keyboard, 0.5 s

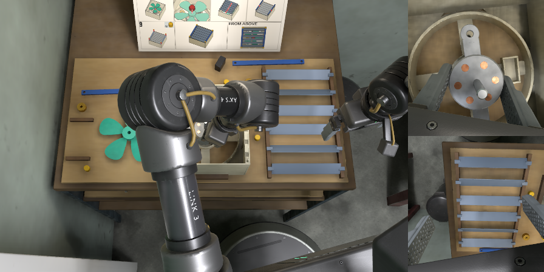R 327 789 279, 0 100 0, -97 0 -25, 110. L 17 966 336, -35 93 12, 34 0 94, 59. Base. Camera 1045, 1 95 31, 100 -1 0

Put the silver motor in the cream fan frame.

L> f9 s1 x10
